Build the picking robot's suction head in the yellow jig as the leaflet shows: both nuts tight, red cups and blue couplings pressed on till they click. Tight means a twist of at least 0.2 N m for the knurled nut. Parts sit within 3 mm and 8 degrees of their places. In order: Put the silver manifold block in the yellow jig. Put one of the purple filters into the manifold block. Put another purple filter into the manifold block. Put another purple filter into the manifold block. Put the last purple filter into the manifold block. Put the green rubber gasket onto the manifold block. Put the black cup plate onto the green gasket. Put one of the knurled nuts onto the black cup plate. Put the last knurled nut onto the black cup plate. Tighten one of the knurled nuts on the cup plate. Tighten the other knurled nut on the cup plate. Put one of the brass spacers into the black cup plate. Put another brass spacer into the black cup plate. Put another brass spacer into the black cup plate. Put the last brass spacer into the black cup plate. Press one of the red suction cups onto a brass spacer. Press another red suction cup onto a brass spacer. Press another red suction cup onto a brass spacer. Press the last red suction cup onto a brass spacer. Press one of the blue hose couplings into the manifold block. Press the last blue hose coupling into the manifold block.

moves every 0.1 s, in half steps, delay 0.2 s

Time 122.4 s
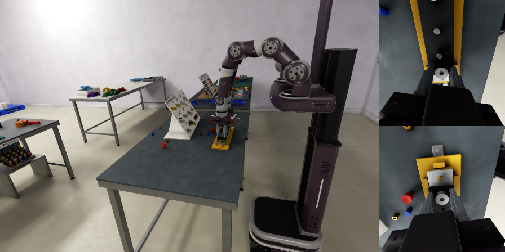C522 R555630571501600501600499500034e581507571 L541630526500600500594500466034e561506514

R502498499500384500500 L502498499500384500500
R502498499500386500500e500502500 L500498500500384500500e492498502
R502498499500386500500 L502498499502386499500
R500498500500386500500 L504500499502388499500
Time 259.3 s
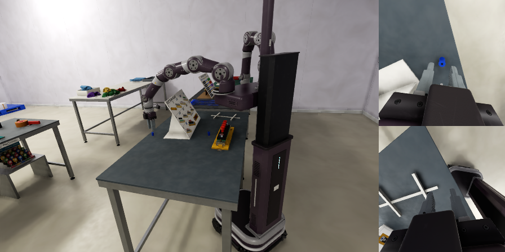C522 R603615639500600500580500440034e608490624 L422631576501600500432500573034e472530555

L503546497
L502542499
L502528499
L502514499
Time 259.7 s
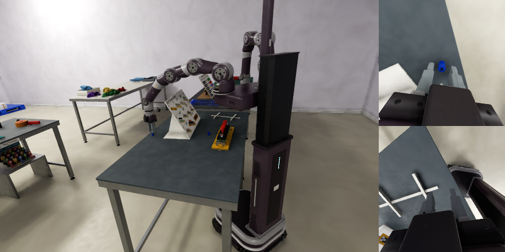C522 R603615639500600500580500440034e608490624 L422639576501600500432501573034e472539555

hold
hold
L504496499500500500466
hold
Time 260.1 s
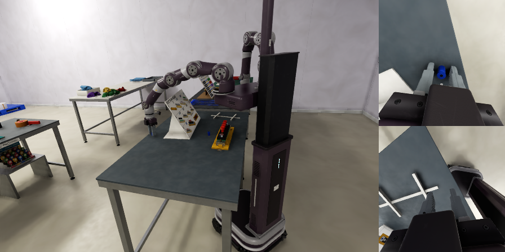C522 R603615639500600500580500440034e608490624 L422642576501600500432500573034e472541555

hold
hold
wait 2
L502484499
L502468499
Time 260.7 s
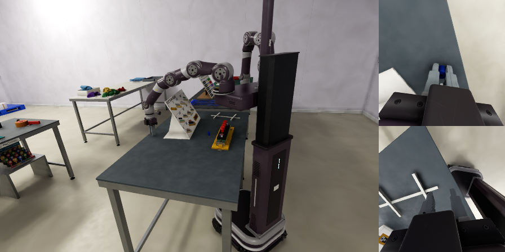C522 R603615639500600500580500440034e608490624 L422642576501600500432500573015e472540555

L502440499
L502416499
L504398499
L504386499
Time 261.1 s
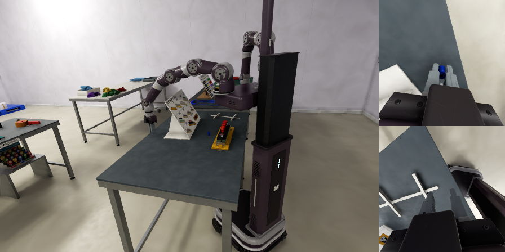C522 R603615639500600500580500440034e608490624 L422633576500600500432500573015e472529555

L510384497
L514386498
L524386497
L536390494
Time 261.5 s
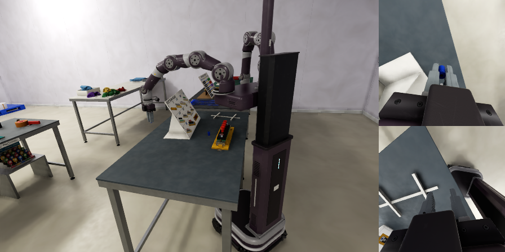C522 R603615639500600500580500440034e608490624 L423611576500600501432500573015e476510554

L548394492
L557398494
L567404493
L574408490498498499500
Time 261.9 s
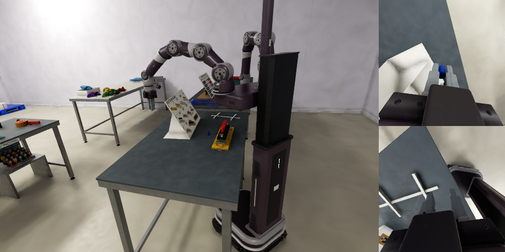C522 R603615639500600500580500440034e608490624 L430588575500600501432499573015e485490551

L579414491
L583422492
L593446497
L603474503
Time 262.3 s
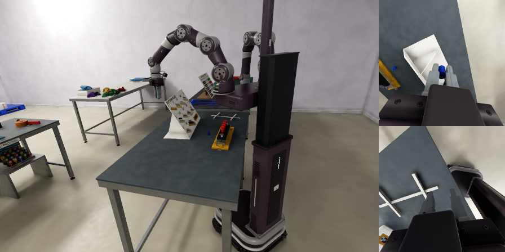C522 R603615639500600500580500440034e608490625 L446570574499600500432500573015e501474547

L605510511
L599538519501502498500
L588562524
L577576527
